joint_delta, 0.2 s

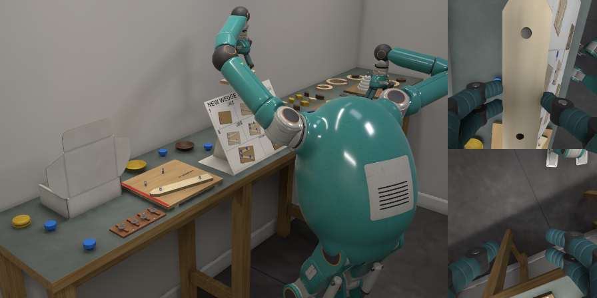R joints 137 119 -99 127 111 -99 -54, 317 -399 168, 0 0 -100, 0 100 0, 49, tips 0 -34 146, 12 32 147, -12 32 147. L joints 139 51 -88 62 -62 108 -109, 539 146 324, 0 0 -100, -88 -47 0, 36, tips 0 27 145, 12 -26 146, -12 -26 147. Torso joints 435. Base. Camera -1246 1080 865, 83 -40 -40, -44 -90 0

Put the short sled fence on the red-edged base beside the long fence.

R501499501503501499504501t500500500i500500500m500500500 L500503500503500500500485t500479492i500517495m500517495 B498521518
